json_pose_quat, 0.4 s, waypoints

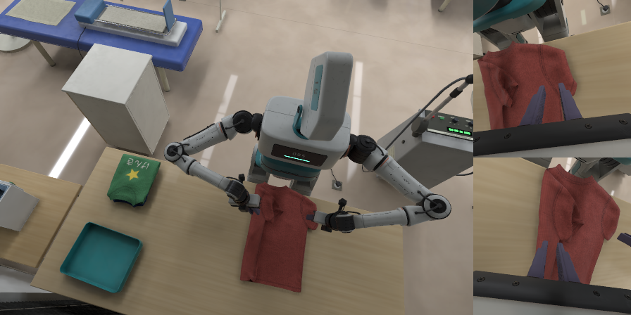R 316 -109 876, -2 38 -93, -5 93 38, 20. L 275 159 858, -25 -25 -94, -1 97 -25, 30. Base. Camera 680 -133 2100, -45 -9 -89, -25 97 2
{"right": {"position": [0.316, -0.109, 0.876], "rotation": [0.007, 0.026, -0.981, -0.192], "gripper": 0.020}, "left": {"position": [0.275, 0.159, 0.858], "rotation": [0.124, -0.009, -0.984, 0.127], "gripper": 0.030}, "base": [0.000, 0.000, 0.000]}

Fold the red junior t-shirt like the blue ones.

{"right": {"position": [0.364, -0.087, 0.883], "rotation": [-0.042, 0.050, -0.983, -0.171], "gripper": 0.023}, "left": {"position": [0.269, 0.165, 0.858], "rotation": [0.126, 0.003, -0.985, 0.116]}}
